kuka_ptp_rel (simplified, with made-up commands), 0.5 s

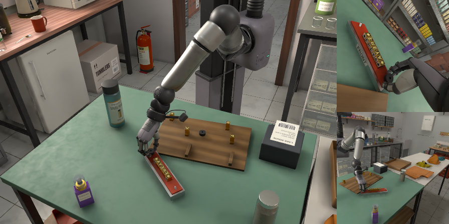R joints 145 34 -77 108 112 -21 -94, 162 -628 41, 0 0 -100, 16 -99 0, 20, tips 13 19 104, 21 52 106, 5 52 106, -9 34 55. Torso joints 682. Base. Camera 800 -1006 749, -65 47 -59, 62 79 -5

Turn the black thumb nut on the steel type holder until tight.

PTP_REL {A1 6.22, A2 0.40, A3 6.50, A4 -2.05, A5 2.04, A6 25.19, A7 14.83}
GRIP(1.7)
SET_thumb({thumb_x 0.7, thumb_y 14.7, thumb_z -3.6})
SET_index({index_x -1.1, index_y -4.8, index_z -2.4})
SET_middle({middle_x 0.3, middle_y -3.6, middle_z -3.2})
SET_ring({ring_x 0.0, ring_y 0.0, ring_z -3.4})
